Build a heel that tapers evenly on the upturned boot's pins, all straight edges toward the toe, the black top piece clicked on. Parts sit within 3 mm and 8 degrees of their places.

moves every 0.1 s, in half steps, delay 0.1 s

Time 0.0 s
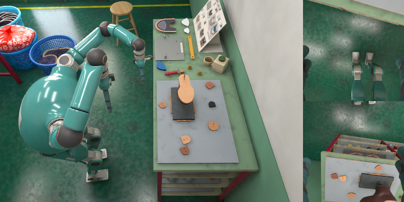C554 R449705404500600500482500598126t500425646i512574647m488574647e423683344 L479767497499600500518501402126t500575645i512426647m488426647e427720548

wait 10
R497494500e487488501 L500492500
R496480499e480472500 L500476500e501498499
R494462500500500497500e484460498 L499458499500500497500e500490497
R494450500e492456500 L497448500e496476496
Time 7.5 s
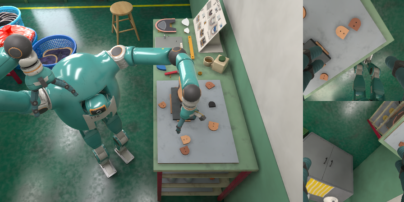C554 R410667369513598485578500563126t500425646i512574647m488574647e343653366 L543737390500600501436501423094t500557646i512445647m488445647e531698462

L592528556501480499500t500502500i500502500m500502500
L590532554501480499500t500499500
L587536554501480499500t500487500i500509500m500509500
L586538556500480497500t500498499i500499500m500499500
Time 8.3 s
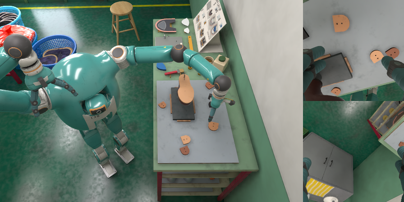C554 R410667369513598485578500563126t500425646i512574647m488574647e343653366 L580754414500600502463502407088t500553646i512448647m488448647e534706471

L535556524501486499500
L514538509499492499500
L504518501499496499500
hold
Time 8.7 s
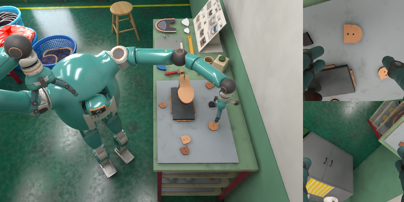C554 R410667369513598485578500563126t500425646i512574647m488574647e343653366 L587765418500600502471502404089t500553645i512448647m488448647e535710471

hold
hold
hold
L503520500t500491499i500507500m500507500
L507544501t500487494i500511496m500511496
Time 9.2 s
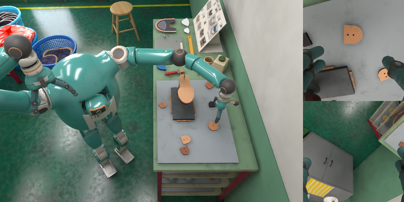C554 R410667369513598485578500563126t500425646i512574647m488574647e343653366 L587765419500600502472502404089t500553645i512448647m488448647e535711471

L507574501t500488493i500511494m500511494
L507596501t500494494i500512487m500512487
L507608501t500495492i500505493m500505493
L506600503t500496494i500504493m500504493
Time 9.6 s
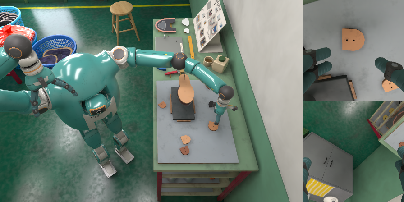C554 R410667369513598485578500563126t500425646i512574647m488574647e343653366 L588780419500600502472502404061t500540639i512462640m488462640e535718469

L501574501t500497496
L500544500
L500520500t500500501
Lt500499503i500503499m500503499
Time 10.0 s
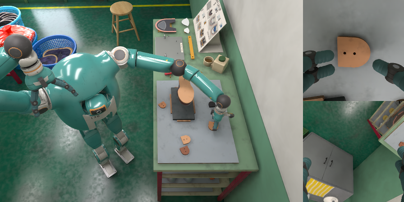C554 R410667369513598485578500563126t500425646i512574647m488574647e343653366 L589797419500600502472502404053t500536633i512466634m488466634e534726467

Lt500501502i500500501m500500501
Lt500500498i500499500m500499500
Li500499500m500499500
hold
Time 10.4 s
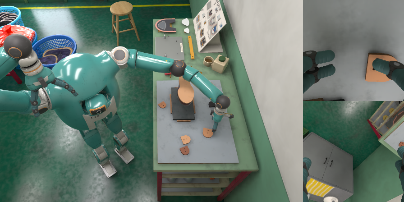C554 R410667369513598485578500563126t500425646i512574647m488574647e343653366 L589798419500600502472502404053t500536635i512466634m488466634e534727466

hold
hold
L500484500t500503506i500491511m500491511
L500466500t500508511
